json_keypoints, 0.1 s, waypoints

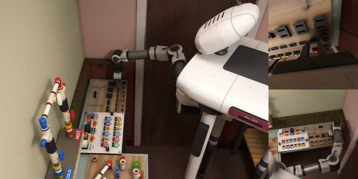R 799 -196 26, 0 1 -100, 55 -83 0, 25. Base. Camera -33 845 1156, 42 -62 -66, -82 -57 1
{"arm": {"points": [799.0, -196.5, 146.1, 786.7, -176.9, 26.2, 811.6, -214.6, 26.0]}, "base": [0.0, 0.0, 0.000]}

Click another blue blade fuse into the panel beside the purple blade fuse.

{"arm": {"points": [798.9, -196.3, 142.8, 786.7, -176.6, 22.9, 811.3, -214.5, 22.7]}, "base": [-0.4, 0.4, 0.000]}
